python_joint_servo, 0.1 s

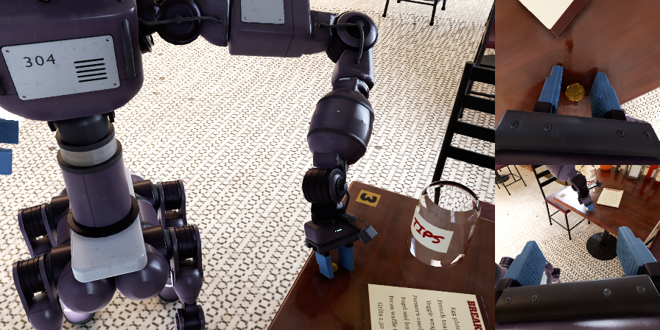R joints 38 34 -1 138 -86 73 -25, 453 -87 364, 3 97 -26, 99 0 12, 94. L joints 33 84 -52 110 45 -45 -117, 546 456 19, 41 6 -91, 15 -99 0, 38. Torso joints 189. Camera 1154 76 782, -77 24 -59, 30 95 0
right.servo_j([0.656, 0.590, -0.025, 2.417, -1.493, 1.273, -0.441])
right.gripper.move(0.094)
left.servo_j([0.583, 1.473, -0.916, 1.918, 0.791, -0.784, -2.041])
left.gripper.move(0.038)
torso.move(0.189)

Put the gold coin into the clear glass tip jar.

right.servo_j([0.658, 0.589, -0.026, 2.416, -1.494, 1.273, -0.440])
left.servo_j([0.583, 1.468, -0.917, 1.912, 0.788, -0.780, -2.042])
left.gripper.move(0.022)
